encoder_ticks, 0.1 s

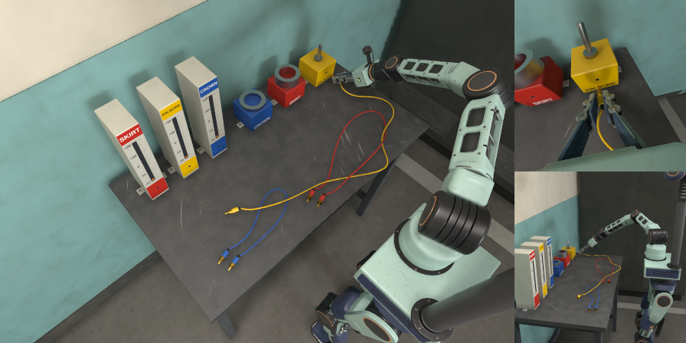R joints 71 77 47 70 -7 15 119, 660 -439 66, 75 0 -67, 1 -100 0, 13. Torso joints 437. Base. Camera 83 503 1054, 40 -34 -85, -66 -75 -1
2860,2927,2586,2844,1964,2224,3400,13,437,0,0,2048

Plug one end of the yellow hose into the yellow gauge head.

2824,2930,2566,2802,1971,2238,3419,0,438,0,0,2048
